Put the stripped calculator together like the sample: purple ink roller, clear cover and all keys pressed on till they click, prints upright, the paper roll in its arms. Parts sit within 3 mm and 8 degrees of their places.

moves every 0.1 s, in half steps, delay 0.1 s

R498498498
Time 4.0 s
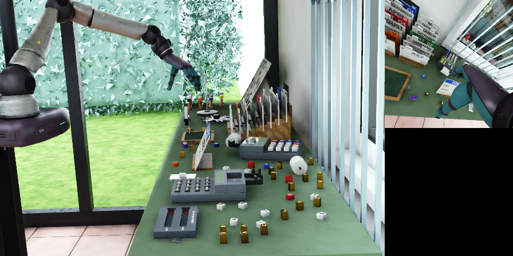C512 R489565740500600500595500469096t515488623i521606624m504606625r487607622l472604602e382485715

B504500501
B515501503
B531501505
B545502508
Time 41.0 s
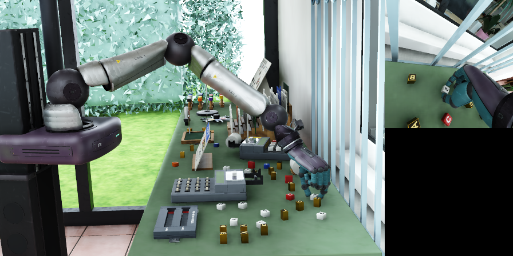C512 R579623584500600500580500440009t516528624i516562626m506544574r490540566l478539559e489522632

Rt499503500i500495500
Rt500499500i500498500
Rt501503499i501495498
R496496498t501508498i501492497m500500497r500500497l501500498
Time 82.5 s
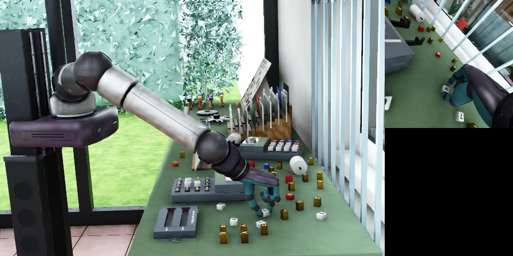C512 R541622558515599505593484534006t515531624i516559625m506544570r490540562l479539556e437527565

R465434545500546500500
R451436563500566500500m500500497r500501497l500500498
R441446573500576502500
R434458577500582502500m500500497r500501497l500501498
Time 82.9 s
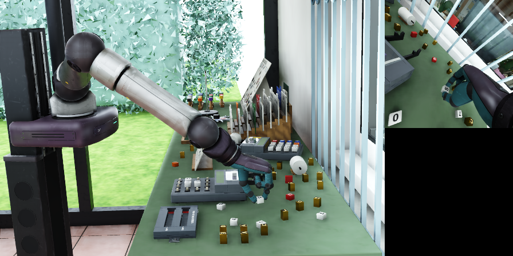C512 R537614563516599503597484517006t515531624i516559625m506545567r490540559l479539554e433514567

R434466577500582502500
R432470579500584500500m500500497r500501498e542390599
R432474577498584500500e550406603
R432476577498584500500r500501499l500501499e554424603
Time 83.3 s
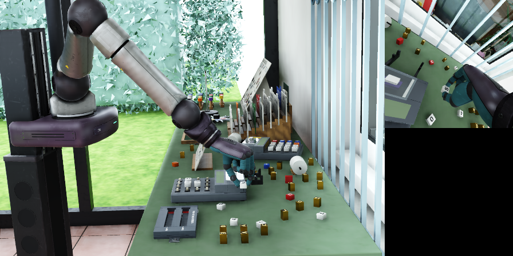C512 R527607577515599496594484469006t515531624i516559625m506545564r490542557l478540552e437491583

R435478575498584502500e556438601
R434480577500584502500e554454593
R434482577500584502500e552468583
R434486579500584502500e553482571
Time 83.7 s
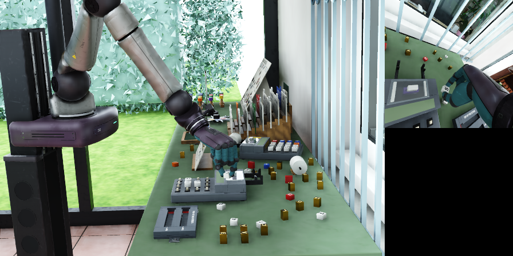C512 R517604588512599490570484431006t515531624i516559625m506545563r490542556l478541551e445482598

R436488581500584504500e553496561
R436494581500584504500
R438500581500582504500
R443514575500576502500
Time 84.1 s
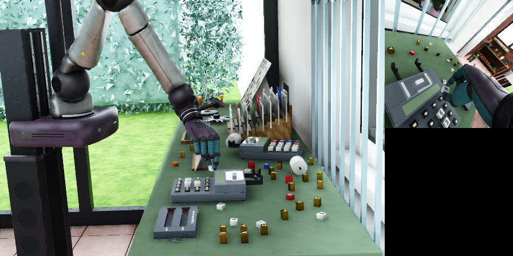C512 R508602598507599486539484409006t515531624i516559625m506545563r490542556l478541551e450481605

R451526567500568502500
R465536549500550502500
R479538532502532502500
R490528516
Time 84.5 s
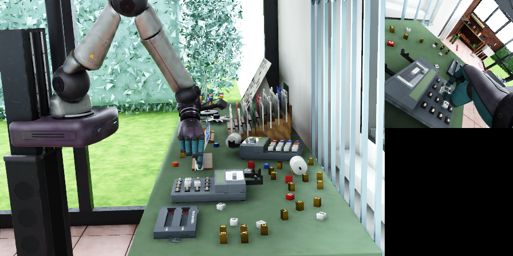C512 R499606609500599484500484401006t515531624i516559625m506545563r490542556l478541551e461487610

R494516506
hold
hold
hold
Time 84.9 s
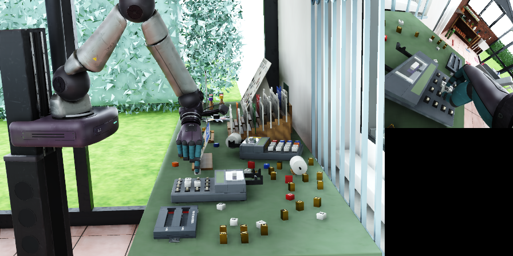C512 R498608610499599485496485401006t515531624i516559625m506545563r490542556l478541551e463489610

hold
hold
hold
R500500498
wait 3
R498510502500502498500t500513497i502487496r499501500
R496522502498504498500t501516495i503485494
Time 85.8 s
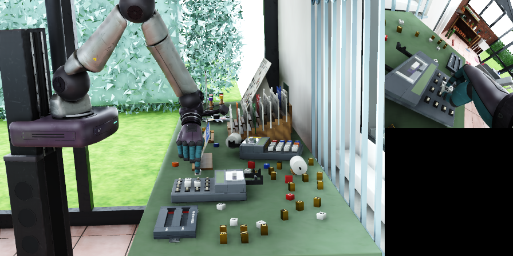C512 R498609610499599485496485401006t515531624i516559625m506545563r490542556l478541551e463489610

R496528502i503484494
R498528502500504500500t502517495
R498524500
R498524500
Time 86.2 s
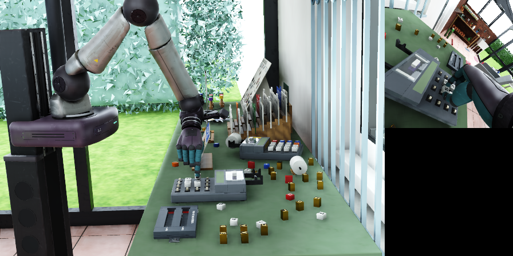C512 R498613610499599484494484401005t515531624i517558625m506545563r490543556l478541551e466493610

R498522500
R498520500
hold
hold
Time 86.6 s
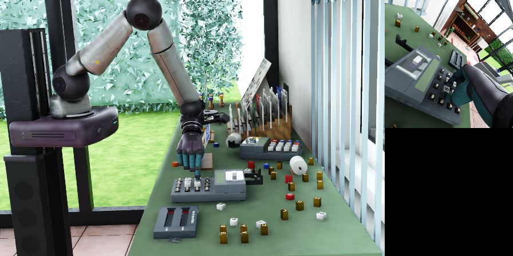C512 R498615610499599484493484401005t514531624i517558625m506545563r490543556l478541551e467495610

R498500500
R498494500
R498492500
hold
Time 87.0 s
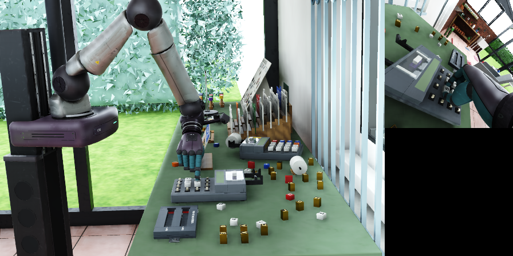C512 R498615610499599485493485401005t514532624i516559625m506545563r490543556l478541551e467495610

hold
hold
R498490500t502508498i501491497
R498482500t499500500i500499500
R498476500t500498500i500502500
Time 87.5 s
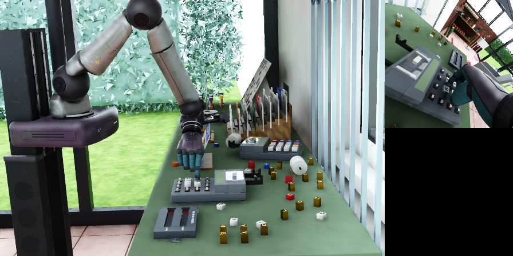C512 R498615610499599485493485401006t514531624i516559625m506545563r490543556l478541551e467494610

R498472504t500496500i500504500
R494464516500496500500t500490500i499513500m500500502r500499502l500499501
R489456536502490500500t501490500i499513500m500497504r500500504l501497503
R478458576504482500500i499510500m500499507r500499503l501498505e484466524
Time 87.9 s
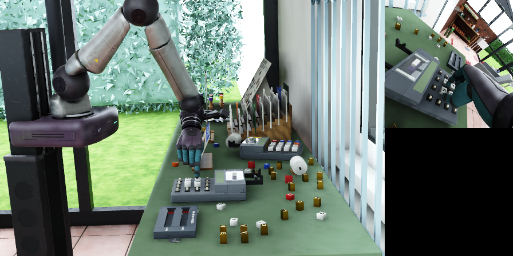C512 R498610611499599485494485401016t514524624i516567626m506544564r490542557l478541552e464490611

R468466611506472500500t501497500m500500506r500498506l501499503
R461482637508466500500m500501506l500500502
R457492649510464500500m500500505r500500503l500501503
R457502653510462502500r500500502l500500504
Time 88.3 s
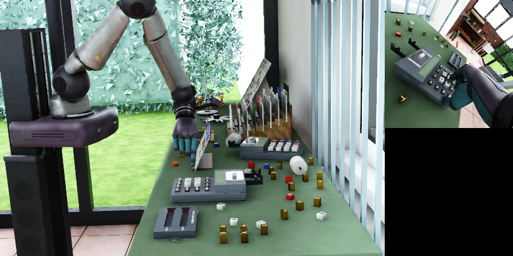C512 R494606625501599487506487401024t515519624i515574626m506543571r490540563l478539555e463486616

R457506655510462502500r500500502l500501503
R457510655510462502500l501500502e543524573
R457514655510462502500r500500502
R455518653510462504500r500500501
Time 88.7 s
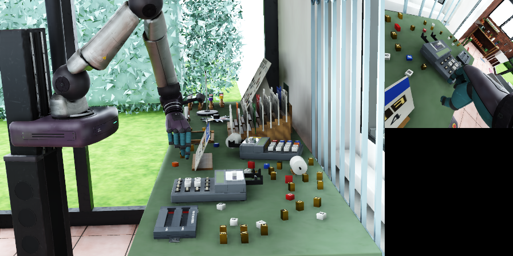C512 R488606649502600492526492404024t515519624i515574626m506543574r490540565l478540559e468487626

R457524651510464504500
R461530639508466504500
R466538619508470504500
R474540586
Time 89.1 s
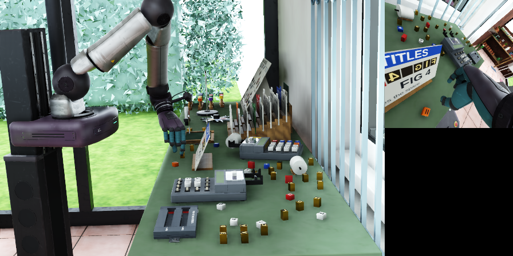C512 R482610673501600497544497410024t515519624i515574626m506543574r490540566l479539560e475493640

R483538550504488502500
R492528524
hold
R498506502502498500500
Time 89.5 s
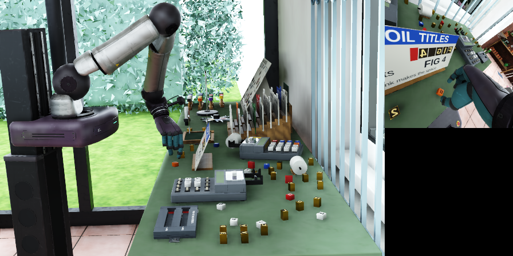C512 R479616684500600499552500415024t515519624i515574626m506543574r490540566l479539560e479500649

hold
hold
hold
R498512498t500505500i500495500
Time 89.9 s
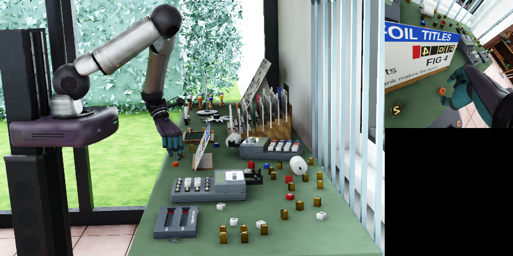C512 R479617684500600500553500415024t515519624i515574626m506543574r490540566l479539560e480500650

R498526498
R498534498i500494500
R498532498t500504500i500494500
R498522500i500494500
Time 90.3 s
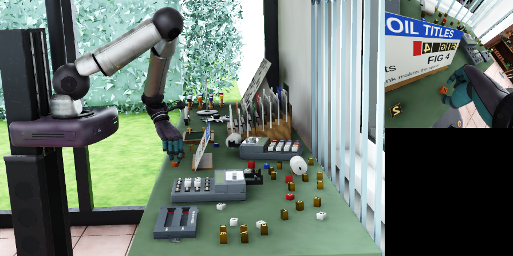C512 R479621684499600500553500415016t515524624i515568626m506543574r490540566l479539560e481504651

Rt500503500i500494500
R498504500t500504500i500494500
Rt500504500i500494500
Rt500504500i501494500
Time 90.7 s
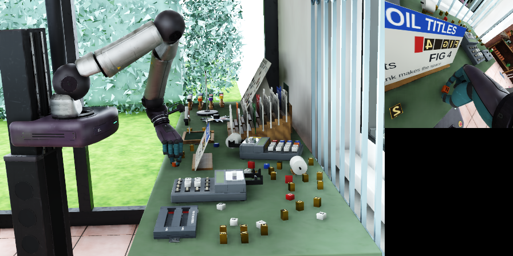C512 R479623684500600500553500415008t515529624i516561626m506543574r490540566l479539560e482505652

Rt500504500i501494500
Rt500503499i500496498
Rt501507498i501492497m500500498r500500498l500500498
Rt501512496i502488495m500500497r500500497
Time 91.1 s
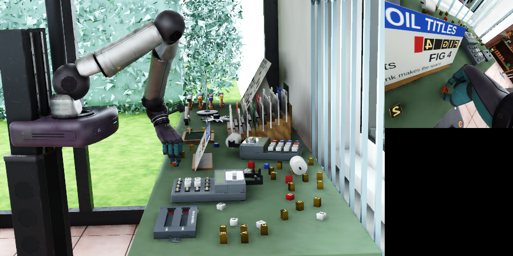C512 R479623684500600500553500415007t515529624i516558626m506543574r490540566l479539559e482505652

Ri502489496l501500497
R498496498500498498500t501512497i502488496m500500497r500500497
R498486492500494498500m500500497r500500497l501501497e498492486
R500472484500486500500m500500497e488474476
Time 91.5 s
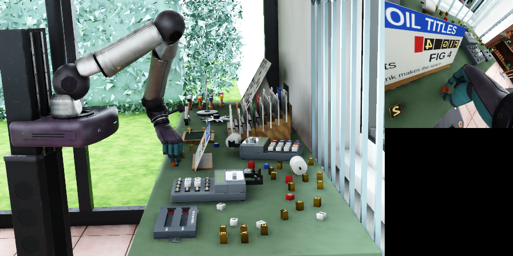C512 R479622684500600500554500416006t515530624i516558625m506543570r490540562l479540556e482505652

R503462462500468500500m500500497r500500497l500500498e477454454
R503456440500448500500m500500497l500500498e463434433
R504458420500432500500m500500497r500501497l500500498
R504462410500422500500
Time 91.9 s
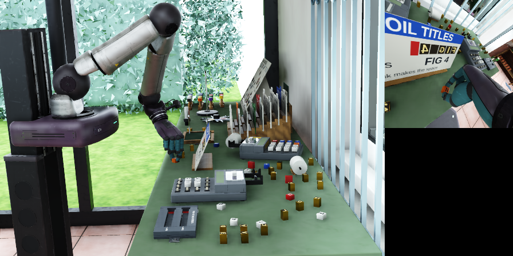C512 R480616677500600500571500429006t515530624i516558625m506544566r490540559l479540553e477496643

R504468406500416500500m500500497r500501498l500501498
R502472406500414498500
R500474404500414498500
R500474404500414498500m500501499r500501499l500501499e386436376
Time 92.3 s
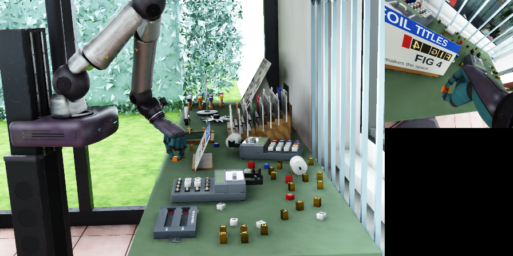C512 R481612665500600500592500462006t515530624i516558625m506544564r490541557l478541552e469487631

R500476406500414500500e370444373
R500476406500414500500e358456373
R500478406500414500500e350472373
R500480404500414500500
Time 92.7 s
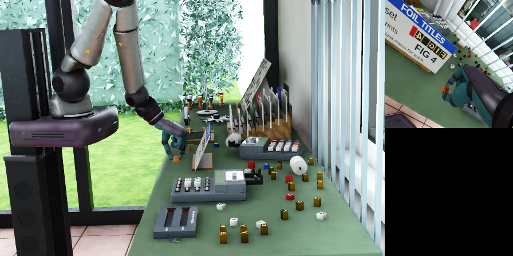C512 R482608649500600501599500512006t515530624i516558625m506545563r490542556l478542551e445476607

R500482402500412500500
R502482400500412498500
R504482396498414498500
R506482394498416498500e349622355
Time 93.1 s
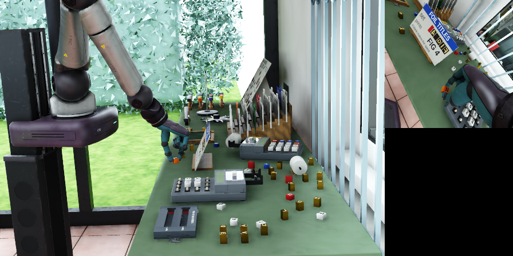C512 R482606635499600501583500556006t515530624i516558625m506545563r490542556l478542551e421483584

R506484394498416498500e376632380
R504486396500416498500e414632406
R504492400502414500500e451620427
R502496406502414500500e485604446
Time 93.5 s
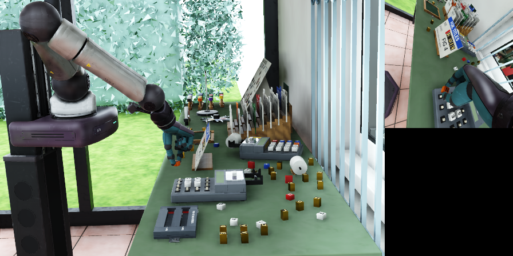C512 R484604619500600500550500586006t515530624i516558625m506545563r490542556l478542551e405502567

R502506414500420500500e511588460
R502516424500428500500e529572473
R501524444500446502500
R501530464500464502500
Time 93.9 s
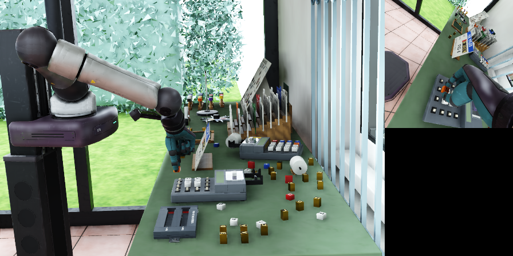C512 R484605607501600500516500599006t515530624i516558625m506545563r490542556l478542551e405513563

hold
R498514494
hold
hold
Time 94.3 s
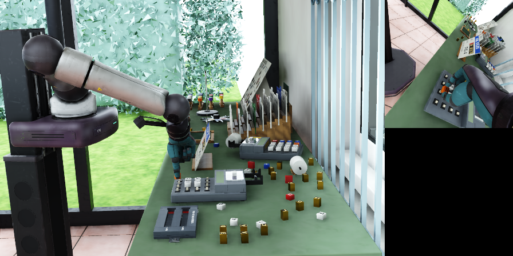C512 R484608603500600500505500600006t515530624i516558625m506545563r490542556l478542551e409518561

hold
Rt502512497i501489497r499501499
hold
hold
R498498504
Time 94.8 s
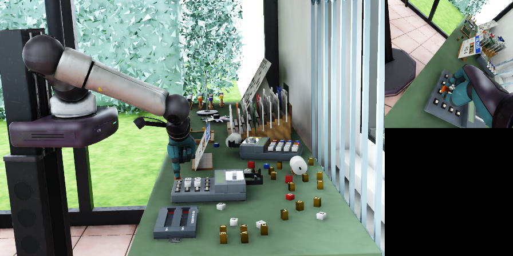C512 R484609603500600500505500600006t516531624i516559626m506545563r490543556l478542551e409518561

hold
hold
hold
hold
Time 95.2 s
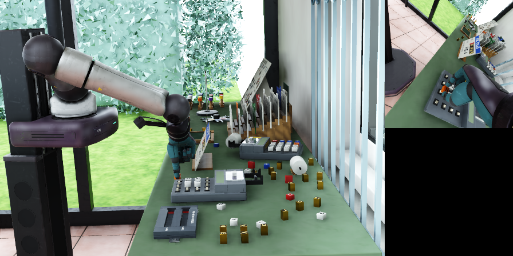C512 R484609604500600500505500600006t516531624i516559626m506545563r490543556l478542551e409518561

R498510502t502515495i503483493
R500522502500502500500t502516495i503482493
R500528502t502518495i504481493
R500528502i503482493
R498526502
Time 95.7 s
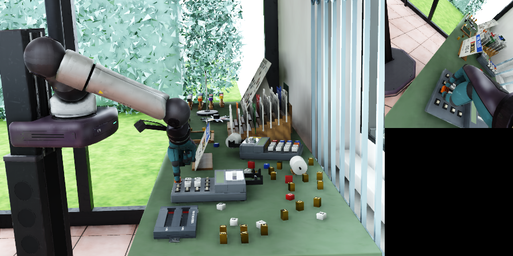C512 R484612604500600500506500600005t516531624i518558626m506545563r490543556l478542551e410519561

R498524502
R498520502
R498518502
hold
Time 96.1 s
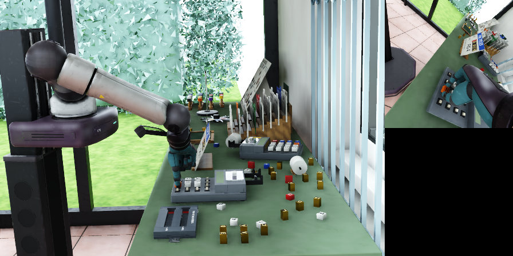C512 R484615604500600500506500600005t516531624i516558626m506545563r490543556l478542551e411521560

hold
R498502500
R498494500
hold
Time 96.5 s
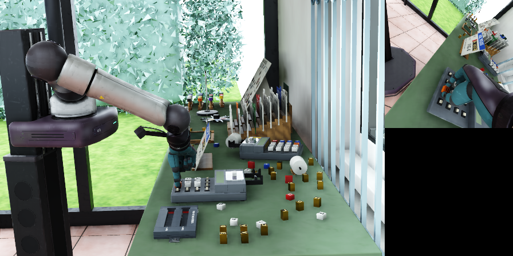C512 R484615604500600500506500600005t516530625i516558626m506545563r490543556l478542551e411521560

R498494500
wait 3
R498490502t500509497i501491497
R498484502t500499500i500499500
R498478502t500498500i500502500
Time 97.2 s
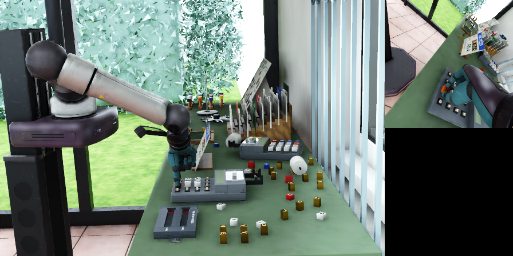C512 R484615604500600500506500600006t516531625i516558626m506545563r490543556l478542551e411521560

R502472504t500496500i499504500
R512462512t500490500i499513499m500500502r500499502l500499501
R529452527500502500500t499490500i499515500m500497504r500498506l501497503
R563452555500506500500m500499507r500499504l500499504e552482511
